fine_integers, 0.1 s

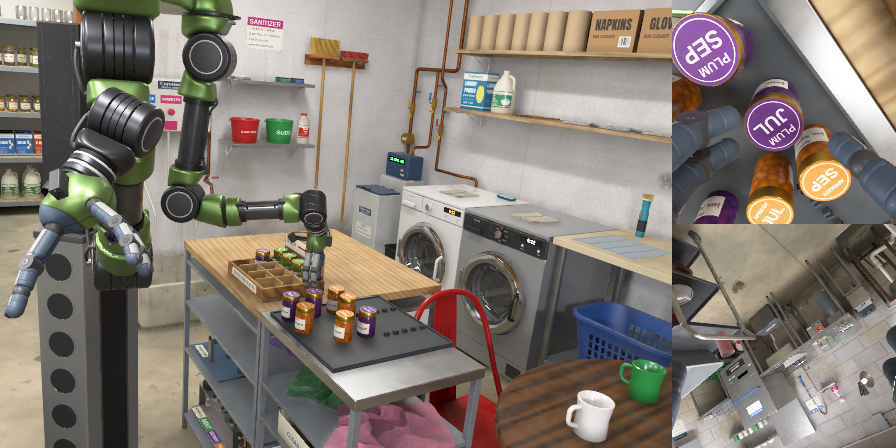R 288 -676 1304, 43 -70 -57, 88 19 43, 126, tips 0 -75 146, 12 74 147, -12 74 147. L 366 342 970, 0 0 -100, 7 100 0, 58, tips 0 38 145, 12 -37 146, -12 -37 146. Base. Camera 651 -1230 1549, -14 96 -25, 98 17 8
28763,-67628,130370,15498,15501,-2691,12610,0,-7485,14559,1151,7363,14674,-1151,7363,14674,36574,34231,96987,-1068,-31389,-18,5777,0,3821,14487,1151,-3671,14640,-1152,-3662,14636,0,0,0

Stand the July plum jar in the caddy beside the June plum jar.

28710,-67625,130384,15498,15498,-2685,12610,0,-7483,14560,1152,7361,14675,-1152,7361,14675,37151,33574,96432,-1125,-31417,90,5800,0,3847,14489,1152,-3663,14644,-1151,-3655,14639,1,-9,-3
